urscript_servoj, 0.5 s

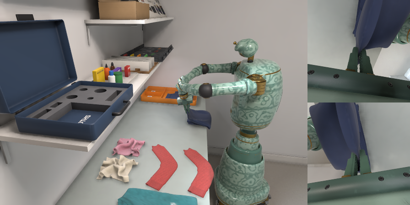R joints 93 14 -98 76 133 -101 1, 485 -41 911, -24 5 -97, 97 2 -24, 7. L joints 95 21 -100 81 134 -100 0, 483 88 914, -26 -6 -96, -97 -1 26, 6. Torso joints 316. Base. Camera 432 1607 1606, 19 -91 -38, -98 -20 0
servoj([1.6239, 0.2433, -1.7127, 1.3187, 2.3221, -1.7637, 0.0105]) # right
rq_move(238) # right
servoj([1.6559, 0.3740, -1.7501, 1.4124, 2.3474, -1.7508, -0.0058]) # left
rq_move(240) # left
set_torso([0.316])
set_base([0.000, 0.000, 0.0000])

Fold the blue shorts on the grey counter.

servoj([1.5317, 0.1473, -1.7033, 1.0577, 2.3533, -1.8146, -0.1268]) # right
rq_move(244) # right
servoj([1.5638, 0.2825, -1.7441, 1.1752, 2.3778, -1.7948, -0.1279]) # left
rq_move(241) # left
